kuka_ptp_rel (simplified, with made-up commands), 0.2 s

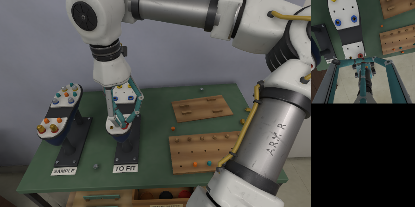R joints 151 37 -99 108 -54 96 22, 451 -73 201, 0 0 -100, -67 -74 0, 7, tips 0 -9 198, 9 5 198, -9 5 199. Torso joints 126. Base. Camera 87 -177 590, 74 3 -67, -2 -100 -6

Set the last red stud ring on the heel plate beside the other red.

PTP_REL {A1 -1.35, A2 -2.87, A3 0.05, A4 -1.25, A5 -0.78, A6 -1.33, A7 0.35}
GRIP(0.0)
